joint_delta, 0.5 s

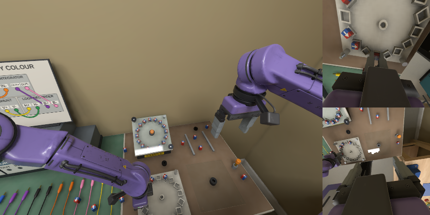R joints 150 72 64 121 -5 -139 103, 360 -290 341, 0 0 -100, 0 -100 0, 94. L joints 122 8 49 124 -64 -52 23, 316 25 34, 0 1 -100, -100 0 0, 15. Torso joints 783. Base. Camera 134 -17 652, 77 -16 -62, -20 -98 0

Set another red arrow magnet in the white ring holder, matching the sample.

L502505501503500502497515 B500500500
